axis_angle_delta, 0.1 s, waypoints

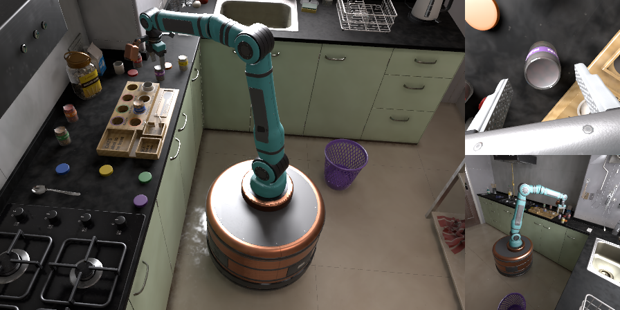R 378 598 917, 0 0 -100, -66 -75 0, 74. Base. Camera -1121 21 1953, 68 9 -73, 15 -99 2

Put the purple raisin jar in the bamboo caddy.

position: 0.0 0.0 -5.1; rotation: -0.05 -0.21 -0.98 0.7
base: 0.0 0.0 -0.1
